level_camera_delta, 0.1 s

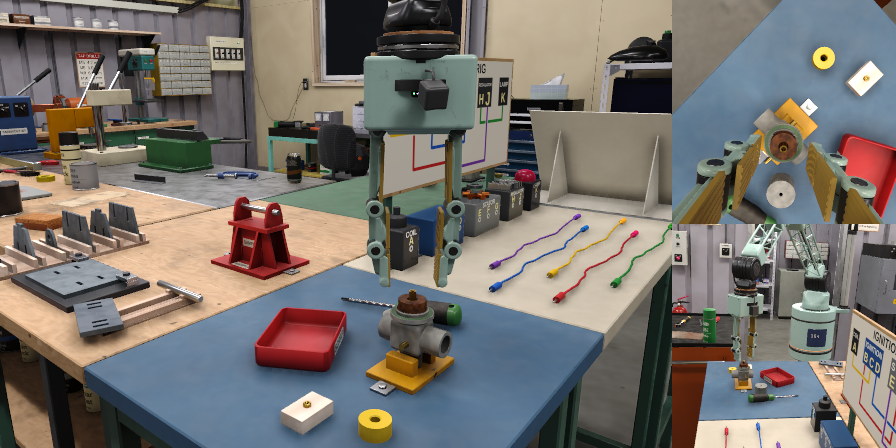R 90 216 636, 0 100 0, -100 0 5, 54. Camera 359, 0 25 97, 100 1 0

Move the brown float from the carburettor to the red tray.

R500523500500500500500
